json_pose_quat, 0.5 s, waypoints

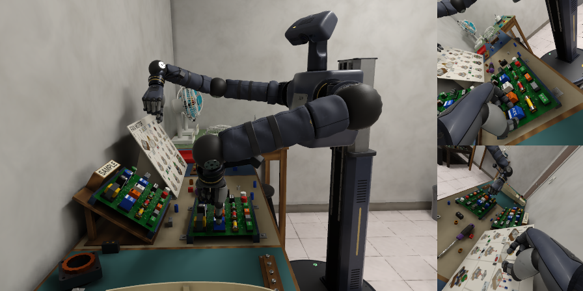R 646 -101 263, 0 0 -100, 17 98 0, 8, tips 15 31 124, 15 63 126, 7 44 74, -10 40 66, -21 39 59. L 494 374 64, 0 0 -100, 15 99 0, 13, tips 15 -27 124, 16 -64 125, 7 -45 64, -10 -43 56, -22 -42 51. Base. Camera 593 1065 401, -15 -97 -21, -99 16 -3
{"right": {"position": [0.646, -0.101, 0.263], "rotation": [0.002, -0.088, -0.996, 0.000], "gripper": 0.008, "thumb": [0.015, 0.031, 0.124], "index": [0.015, 0.063, 0.126], "middle": [0.007, 0.044, 0.074], "ring": [-0.010, 0.040, 0.066], "little": [-0.021, 0.039, 0.059]}, "left": {"position": [0.494, 0.374, 0.064], "rotation": [0.002, 0.074, 0.997, -0.001], "gripper": 0.013, "thumb": [0.015, -0.027, 0.124], "index": [0.016, -0.064, 0.125], "middle": [0.007, -0.045, 0.064], "ring": [-0.010, -0.043, 0.056], "little": [-0.022, -0.042, 0.051]}, "base": [0.000, 0.000, 0.000]}

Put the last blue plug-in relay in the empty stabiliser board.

{"right": {"position": [0.646, -0.102, 0.263], "middle": [0.006, 0.044, 0.074], "little": [-0.021, 0.039, 0.060]}, "left": {"position": [0.493, 0.383, 0.135], "gripper": 0.028, "thumb": [0.015, -0.016, 0.124], "index": [0.015, -0.076, 0.125], "middle": [0.007, -0.044, 0.069], "ring": [-0.010, -0.040, 0.063], "little": [-0.021, -0.039, 0.057]}}
